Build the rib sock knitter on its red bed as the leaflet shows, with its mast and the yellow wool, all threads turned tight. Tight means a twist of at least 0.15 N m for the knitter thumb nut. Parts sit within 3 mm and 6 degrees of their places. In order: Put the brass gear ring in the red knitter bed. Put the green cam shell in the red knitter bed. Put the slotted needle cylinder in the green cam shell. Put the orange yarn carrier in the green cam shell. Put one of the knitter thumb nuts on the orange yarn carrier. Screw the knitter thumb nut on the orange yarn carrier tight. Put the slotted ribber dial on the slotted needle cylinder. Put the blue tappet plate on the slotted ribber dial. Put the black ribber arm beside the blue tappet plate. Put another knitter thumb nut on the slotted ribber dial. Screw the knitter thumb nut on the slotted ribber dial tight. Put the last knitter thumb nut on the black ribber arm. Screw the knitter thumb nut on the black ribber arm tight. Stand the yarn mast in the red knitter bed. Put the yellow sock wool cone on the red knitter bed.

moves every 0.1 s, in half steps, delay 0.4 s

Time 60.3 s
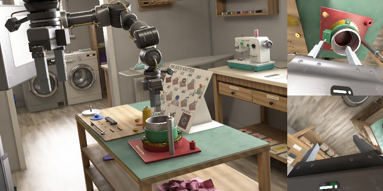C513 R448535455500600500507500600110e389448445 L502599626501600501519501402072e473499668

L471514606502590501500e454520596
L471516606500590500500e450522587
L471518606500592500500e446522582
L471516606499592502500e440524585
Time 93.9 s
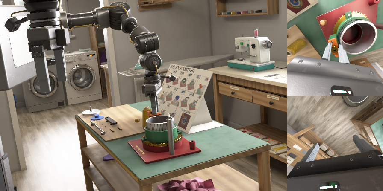C513 R448535455500600500507500600110e388448445 L502605632500600500469500405022e472502673

hold
L501502503500498500510
L501502503500498500507
hold
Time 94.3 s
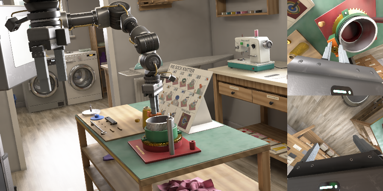C513 R448535455500600500507500600110e388448445 L501605632500600500464500407022e472501673

hold
L500498500500492500500
L499498502500456500500
L500498504500416500500
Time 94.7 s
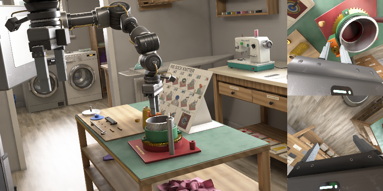C513 R448535456500600500507500600110e389448445 L501606632500600500465500406031e472501673

L500498504500396500500e497516512
L499500506500390500500
L499500506500390500500
L496502507500388500500
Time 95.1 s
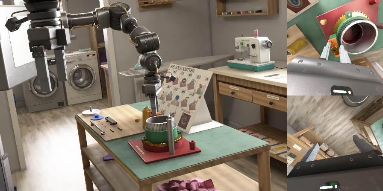C513 R448535455500600500507500600110e389448445 L501605632500600500484500401029e472502673

L497498505500388500500
L496500502500396500471e497516510
L496500502500432500500
hold
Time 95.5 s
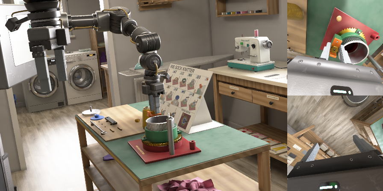C513 R448535456500600500507500600110e389448445 L501605633500600500558500418029e471506677

hold
hold
hold
hold
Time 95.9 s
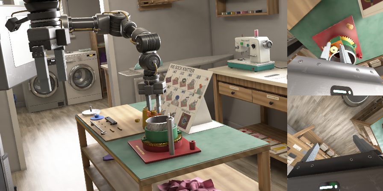C513 R448535456500600500507500600110e389448445 L501605634500600499594500465029e470510679

hold
L501500498500506500500
L504502498500544500500
L505502496500584500500
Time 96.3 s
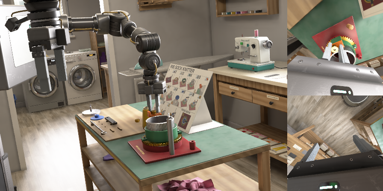C513 R448535456500600500507500600110e389448445 L500605634500600500594500465022e470510679

L505502496500606500500
L503502495500610500500
L503502495500610500500e508478484
L501502494500610500500
L500502496500612500500
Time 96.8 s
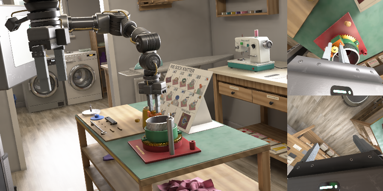C513 R448535456500600500507500600110e389448445 L501605634500600500580500440022e470508678

L498502496500604500510
L498502499500566500507e503480488
L499502502500526500500
hold
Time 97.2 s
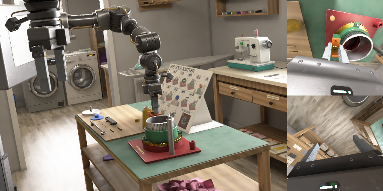C513 R448535455500600500507500600110e389448445 L502605632500600500514500401022e472504675

L500498500501494498500
L502498501501456498500
L501498503500416500500
L499500506500394500500
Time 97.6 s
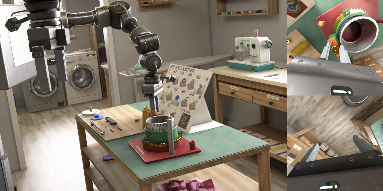C513 R448535455500600500507500600110e389448445 L501606632499600500465500406029e472500673

L499500506500390500500
L499500506500390500500
L497500505500390500500e493518515
L495500504500390500500
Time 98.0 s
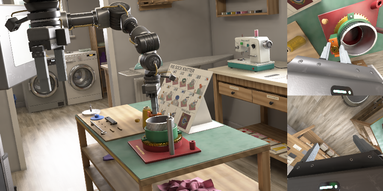C513 R448535455500600500507500600110e389448445 L502605632500600500493500400029e472502674

L496498502500398500471
L498500503500432500500
hold
hold
